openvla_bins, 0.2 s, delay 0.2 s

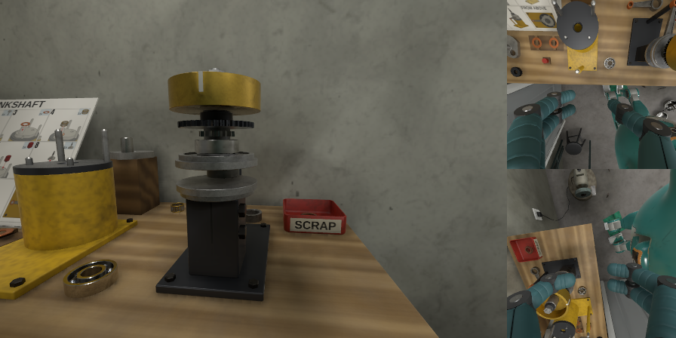R 73 -158 93, 0 99 14, -21 14 -97, 40, tips 0 -29 129, 12 28 131, -12 28 131. L -277 -169 184, 0 99 14, 99 3 -14, 46, tips 0 32 145, 12 -31 146, -12 -31 146. Base. Head -5 8. Camera 171, 0 -99 -14

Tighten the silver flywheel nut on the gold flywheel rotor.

done
